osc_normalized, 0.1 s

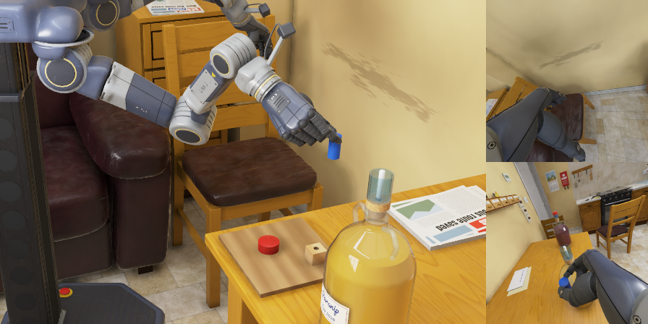R 618 -480 385, 77 9 -63, 12 -99 0, 9, tips 15 30 124, 15 63 126, 7 45 63, -10 42 56, -22 42 51. L 520 236 271, 3 -5 -100, -63 -77 2, 96, tips 15 12 123, 21 -106 124, 4 -106 125, -13 -107 122, -28 -104 102. Base. Camera 398 -1660 950, 4 88 -47, 100 -3 2

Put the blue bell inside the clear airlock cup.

[0.059, -0.106, 0.078, 0.000, 0.000, 0.000, 1.00, 0.000, 0.000, 0.000, 0.000, 0.000, 0.000, 0.000, 0.000, 0.000, 0.000, 0.000, 0.000, 0.000, 0.000, 0.000, 0.001, -0.002, 0.000, 0.000, 0.000, 0.000, -1.00, 0.000, 0.000, 0.000, 0.000, 0.000, 0.000, 0.000, 0.000, 0.000, 0.000, 0.000, 0.000, 0.000, 0.000, 0.000, 0.000, 0.000, 0.000]
